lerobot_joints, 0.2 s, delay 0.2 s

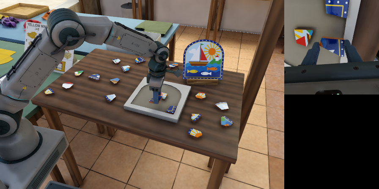R joints 58 41 11 83 -8 58 43, 425 -461 73, 0 0 -100, -100 -2 0, 54. Torso joints 501. Base. Camera -323 -623 690, 75 23 -62, 27 -96 -3
{"j1.pos": 58.5, "j2.pos": 40.8, "j3.pos": 10.7, "j4.pos": 82.6, "j5.pos": -8.3, "j6.pos": 57.6, "j7.pos": 43.2, "grip.pos": 49, "t1.pos": 500.8, "forward.pos": 0.0, "left.pos": 0.0, "turn_left.pos": 0.0}

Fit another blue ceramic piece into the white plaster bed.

{"j1.pos": 59.0, "j2.pos": 45.9, "j3.pos": 8.0, "j4.pos": 76.1, "j5.pos": -6.9, "j6.pos": 58.5, "j7.pos": 47.2, "grip.pos": 39, "t1.pos": 500.9, "forward.pos": 0.0, "left.pos": 0.0, "turn_left.pos": 0.0}
